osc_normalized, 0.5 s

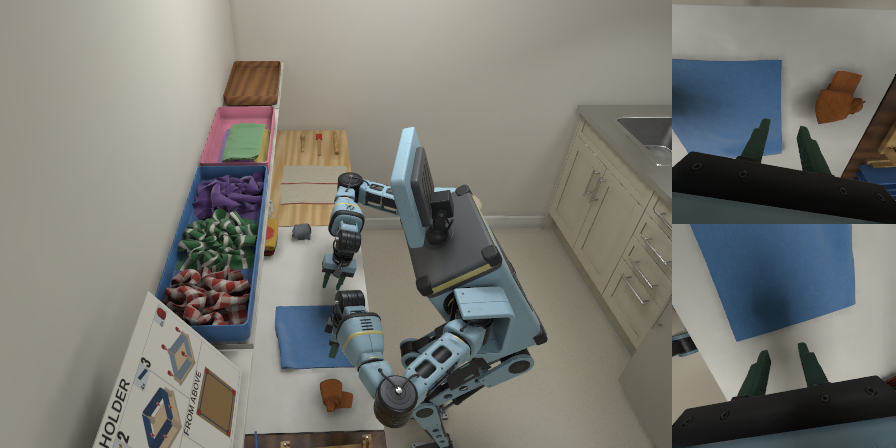R 454 -101 98, 26 1 -97, 97 -2 26, 39. L 459 181 110, 20 0 -98, 21 98 4, 38. Base. Camera 520 1128 1348, -5 -78 -62, -100 5 2

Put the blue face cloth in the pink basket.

[0.086, 0.032, -0.019, 0.008, 0.094, 0.001, 0.29, 0.083, -0.030, -0.010, -0.075, 0.061, 0.509, 0.30, 0.000, 0.000, 0.000]
